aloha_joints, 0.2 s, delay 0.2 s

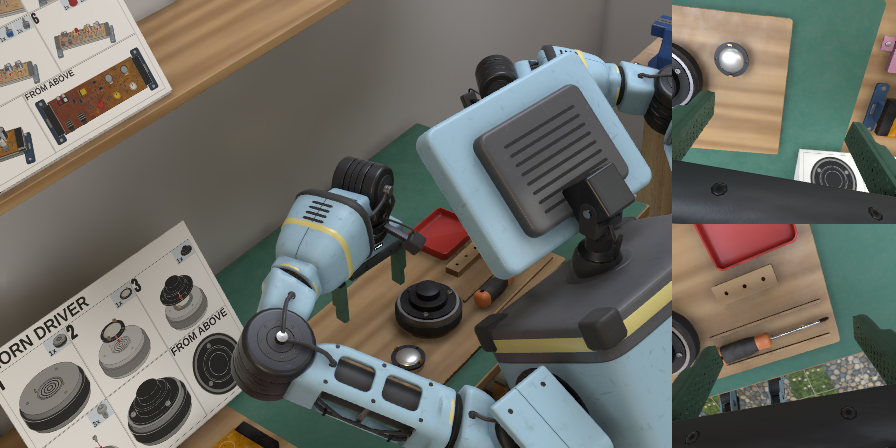R joints 146 45 -98 93 106 -98 48, 543 -259 180, 0 0 -100, 0 -100 0, 110. L joints 151 39 -89 109 -63 100 -107, 441 158 234, 0 0 -100, 0 100 0, 110. Torso joints 312. Base. Camera -541 1036 1360, 61 -51 -60, -68 -73 -7
[2.639, 0.679, -1.559, 1.902, -1.103, 1.740, -1.874, 1.00, 2.541, 0.780, -1.702, 1.621, 1.855, -1.703, 0.841, 1.00, 0.312, 0.000, 0.000, 0.000]

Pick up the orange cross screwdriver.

[2.639, 0.682, -1.558, 1.905, -1.102, 1.741, -1.874, 1.00, 2.543, 0.780, -1.702, 1.624, 1.855, -1.703, 0.845, 1.00, 0.312, 0.039, -0.042, 0.100]
